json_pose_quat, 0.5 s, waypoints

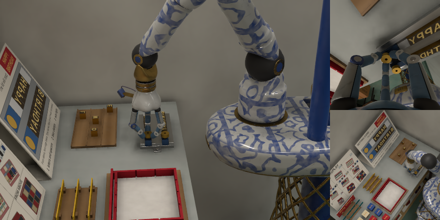R 406 -9 49, 0 1 -100, -91 -41 0, 21, tips 0 -16 146, 18 9 147, -15 11 146. Base. Camera 454 1406 851, -6 -89 -46, -100 8 -2
{"arm": {"position": [0.406, -0.009, 0.049], "rotation": [0.003, -0.841, 0.541, 0.002], "gripper": 0.021, "thumb": [0.000, -0.016, 0.146], "index": [0.018, 0.009, 0.147], "middle": [-0.015, 0.011, 0.146]}, "base": [0.000, 0.000, 0.000]}

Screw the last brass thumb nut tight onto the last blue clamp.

{"arm": {"position": [0.404, -0.009, 0.051], "rotation": [0.003, -0.950, 0.313, 0.003], "gripper": 0.028, "thumb": [0.000, -0.020, 0.146], "index": [0.020, 0.011, 0.146], "middle": [-0.018, 0.013, 0.146]}}
